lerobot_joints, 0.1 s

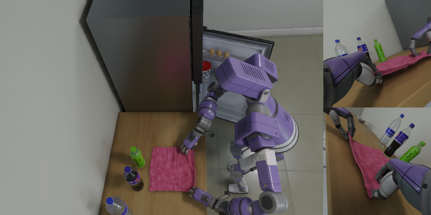R joints 61 14 -76 106 15 -61 39, 400 152 873, 13 14 -98, 67 72 19, 28, tips 16 26 124, 21 70 125, 4 68 125, -12 69 122. L joints -42 74 12 98 41 39 34, 355 395 883, 53 -41 -74, -77 12 -62, 0, tips 16 -39 125, 22 -50 126, 4 -45 124, -13 -47 122. Torso joints 475. Camera 285 829 2410, 18 -53 -83, -98 -15 -12
{"right_j1.pos": 60.9, "right_j2.pos": 14.3, "right_j3.pos": -76.4, "right_j4.pos": 106.4, "right_j5.pos": 14.9, "right_j6.pos": -61.3, "right_j7.pos": 39.4, "right_grip.pos": 29, "right_thumb_x.pos": 15.6, "right_thumb_y.pos": 26.4, "right_thumb_z.pos": 124.0, "right_index_x.pos": 20.6, "right_index_y.pos": 69.7, "right_index_z.pos": 125.0, "right_middle_x.pos": 3.5, "right_middle_y.pos": 68.2, "right_middle_z.pos": 125.5, "right_ring_x.pos": -12.1, "right_ring_y.pos": 68.7, "right_ring_z.pos": 122.0, "left_j1.pos": -42.0, "left_j2.pos": 73.7, "left_j3.pos": 12.1, "left_j4.pos": 98.0, "left_j5.pos": 41.3, "left_j6.pos": 38.7, "left_j7.pos": 33.5, "left_grip.pos": 0, "left_thumb_x.pos": 15.6, "left_thumb_y.pos": -38.8, "left_thumb_z.pos": 124.9, "left_index_x.pos": 22.0, "left_index_y.pos": -50.4, "left_index_z.pos": 125.7, "left_middle_x.pos": 4.3, "left_middle_y.pos": -45.1, "left_middle_z.pos": 124.3, "left_ring_x.pos": -12.8, "left_ring_y.pos": -46.9, "left_ring_z.pos": 121.9, "t1.pos": 475.4}

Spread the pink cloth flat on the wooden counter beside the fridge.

{"right_j1.pos": 58.8, "right_j2.pos": 16.3, "right_j3.pos": -76.3, "right_j4.pos": 108.7, "right_j5.pos": 10.9, "right_j6.pos": -58.6, "right_j7.pos": 40.5, "right_grip.pos": 31, "right_thumb_x.pos": 14.6, "right_thumb_y.pos": 22.4, "right_thumb_z.pos": 124.0, "right_index_x.pos": 20.7, "right_index_y.pos": 68.8, "right_index_z.pos": 125.0, "right_middle_x.pos": 3.6, "right_middle_y.pos": 67.9, "right_middle_z.pos": 125.5, "right_ring_x.pos": -12.1, "right_ring_y.pos": 68.9, "right_ring_z.pos": 122.0, "left_j1.pos": -42.1, "left_j2.pos": 73.7, "left_j3.pos": 12.2, "left_j4.pos": 98.0, "left_j5.pos": 41.3, "left_j6.pos": 38.6, "left_j7.pos": 33.6, "left_grip.pos": 0, "left_thumb_x.pos": 16.6, "left_thumb_y.pos": -44.8, "left_thumb_z.pos": 120.8, "left_index_x.pos": 21.0, "left_index_y.pos": -52.4, "left_index_z.pos": 123.7, "left_middle_x.pos": 4.3, "left_middle_y.pos": -58.1, "left_middle_z.pos": 125.3, "left_ring_x.pos": -12.8, "left_ring_y.pos": -57.9, "left_ring_z.pos": 121.9, "t1.pos": 475.3}
